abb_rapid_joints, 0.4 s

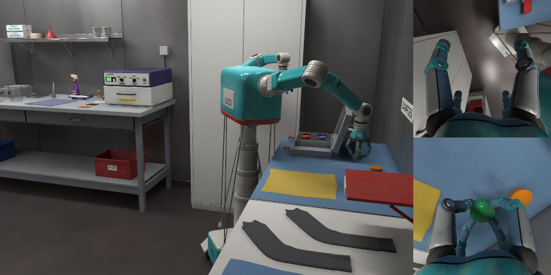R joints 84 105 -119 97 -74 53 -139, 313 -613 92, 0 0 -100, 73 -68 0, 38, tips 0 -26 122, 27 0 122, 0 26 122, -25 0 122. L joints 86 70 -59 132 -71 95 -7, 319 220 289, 1 0 -100, 0 -100 0, 126, tips 0 73 123, 73 0 123, 0 -73 123, -73 0 123. Torso joints 503. Base. Camera -831 -2099 628, 25 93 -25, 96 -26 -1
T_ROB_R: MoveAbsJ [83.5,105.3,-118.7,97.3,-73.9,53.0,-138.8], vmax, fine, tool0;
T_ROB_R: g_MoveTo 38.4;
T_ROB_R: Set_thumb [0.0,-25.8,122.2];
T_ROB_R: Set_index [26.6,0.0,122.2];
T_ROB_R: Set_middle [0.0,26.0,121.8];
T_ROB_R: Set_ring [-25.1,0.0,122.0];
T_ROB_L: MoveAbsJ [86.3,69.8,-58.9,131.7,-70.8,95.3,-7.4], vmax, fine, tool0;
T_ROB_L: g_MoveTo 126.1;
T_ROB_L: Set_thumb [0.0,72.7,123.1];
T_ROB_L: Set_index [72.8,0.0,123.1];
T_ROB_L: Set_middle [0.0,-72.8,123.1];
T_ROB_L: Set_ring [-72.8,0.0,123.1];
Set_torso [503.4];
Set_base [0.0,0.0,0.0];

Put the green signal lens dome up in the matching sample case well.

T_ROB_R: MoveAbsJ [91.4,113.6,-108.5,109.6,-78.2,69.8,-127.9], vmax, fine, tool0;
T_ROB_R: g_MoveTo 23.7;
T_ROB_R: Set_thumb [0.0,-15.2,118.1];
T_ROB_R: Set_index [10.2,0.0,116.0];
T_ROB_R: Set_middle [0.0,9.9,115.7];
T_ROB_R: Set_ring [-9.7,0.0,115.7];
